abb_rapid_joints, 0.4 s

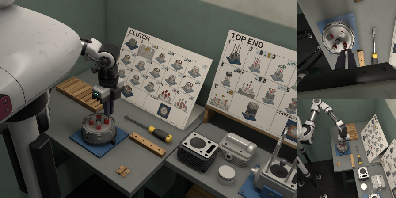R joints -62 108 92 137 -102 -76 -151, 566 -39 927, -1 0 -100, 98 -20 -1, 9. Torso joints 640. Base. Camera -182 -522 1643, 74 33 -59, 45 -89 6
MoveAbsJ [-62.0,108.2,91.7,136.7,-101.9,-75.8,-151.3], vmax, fine, tool0;
g_MoveTo 8.9;
Set_torso [640.2];
Set_base [0.0,0.0,0.0];

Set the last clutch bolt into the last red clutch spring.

MoveAbsJ [-63.3,108.2,92.9,137.0,-101.2,-75.1,-157.6], vmax, fine, tool0;
g_MoveTo 0.1;
Set_base [-0.1,0.0,0.0];
